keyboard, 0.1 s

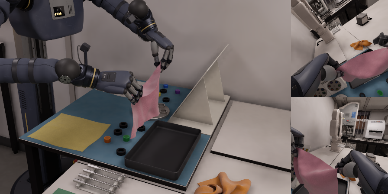R -21 410 937, 54 72 43, 84 -42 -36, 0, tips 13 44 125, 22 52 126, 4 51 126, -13 47 122, -28 49 109. L 59 392 1121, -5 99 -11, -92 0 40, 0, tips 16 -42 126, 23 -53 126, 4 -49 127, -13 -47 121, -27 -49 110. Base. Camera 670, 1 41 91, 100 -2 0

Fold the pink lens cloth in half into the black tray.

R> d10 f6 s4 L> d11 f3 s4
